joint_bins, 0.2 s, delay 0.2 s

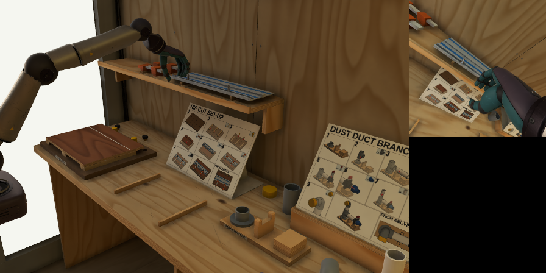R joints 23 37 22 39 -7 59 -9, 741 -118 450, 18 0 -98, 98 -1 18, 38, tips 15 20 125, 21 73 126, 4 73 126, -12 74 122, -27 76 109. Torso joints 648. Base. Camera -189 -1343 811, 61 70 -37, 75 -66 -1

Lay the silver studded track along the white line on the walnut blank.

128 128 128 128 128 128 128 100 128 128 128 128 128 128 128 128 128 128 128 128 128 128 128 128 160 118 128
